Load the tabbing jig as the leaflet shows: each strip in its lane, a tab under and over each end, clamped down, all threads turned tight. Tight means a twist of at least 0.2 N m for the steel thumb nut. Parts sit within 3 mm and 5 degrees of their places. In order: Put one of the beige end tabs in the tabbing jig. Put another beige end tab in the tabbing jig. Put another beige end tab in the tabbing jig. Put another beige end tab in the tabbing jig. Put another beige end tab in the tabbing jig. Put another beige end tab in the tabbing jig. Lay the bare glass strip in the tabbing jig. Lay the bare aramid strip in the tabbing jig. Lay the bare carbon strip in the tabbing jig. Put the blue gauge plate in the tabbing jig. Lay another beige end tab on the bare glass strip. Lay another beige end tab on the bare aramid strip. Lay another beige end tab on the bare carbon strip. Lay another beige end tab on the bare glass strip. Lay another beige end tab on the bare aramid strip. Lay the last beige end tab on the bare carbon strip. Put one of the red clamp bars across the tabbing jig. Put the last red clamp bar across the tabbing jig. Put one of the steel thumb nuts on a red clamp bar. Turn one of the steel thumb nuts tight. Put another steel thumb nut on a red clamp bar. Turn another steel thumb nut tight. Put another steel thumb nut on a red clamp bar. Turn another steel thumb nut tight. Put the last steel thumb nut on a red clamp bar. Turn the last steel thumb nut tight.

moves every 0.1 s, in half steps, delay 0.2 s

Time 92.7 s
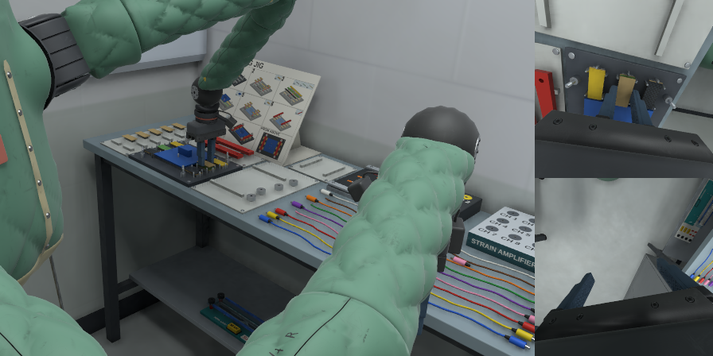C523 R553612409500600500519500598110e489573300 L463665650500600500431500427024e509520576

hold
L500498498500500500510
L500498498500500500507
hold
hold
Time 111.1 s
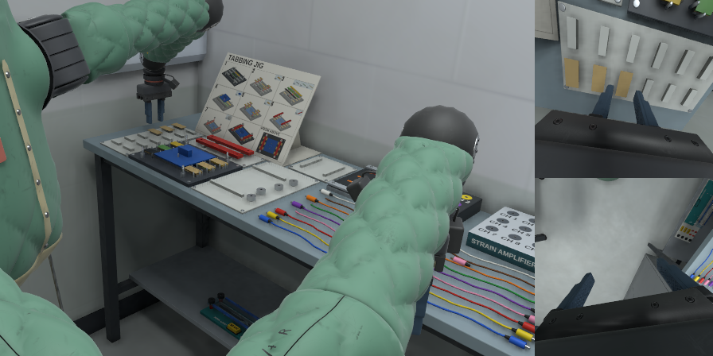C523 R552612409500600500519500598110e489573300 L412661727500600499431500427036e457549624

hold
L498514498
L498530498
L498532498
L500520500
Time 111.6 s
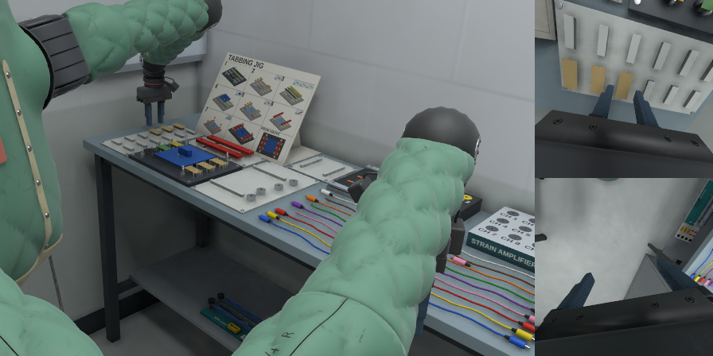C523 R553612409500600500519500598110e489573300 L412664727500600500431500427036e456551625

L500508498
L498500496
L498498496
hold
L496498498500500500483
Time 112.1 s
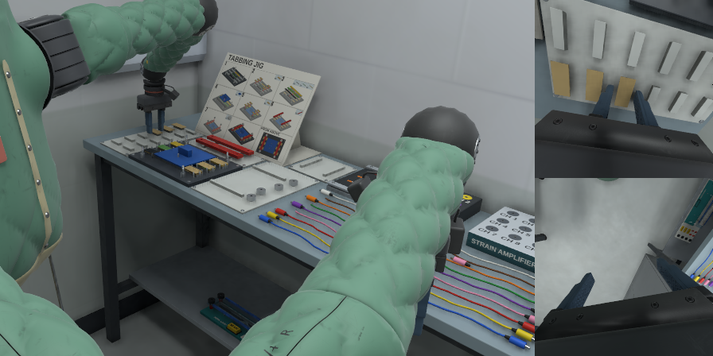C523 R553612409500600500519500598110e489573300 L412668727500600500431500427036e455552626

hold
L498496498
hold
L498490498
L498464498
